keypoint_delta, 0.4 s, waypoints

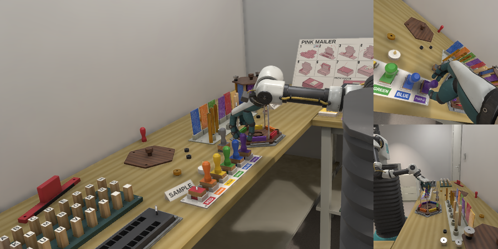R 146 460 1201, 1 100 1, -70 0 71, 32, tips 15 23 124, 24 70 125, 6 70 125, -10 40 66, -21 39 59. Base. Camera 546, -3 32 95, 99 10 0

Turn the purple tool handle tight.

R501500501513500534482500464t500499500i500500500m500500500r500500500l500500501 B500500500
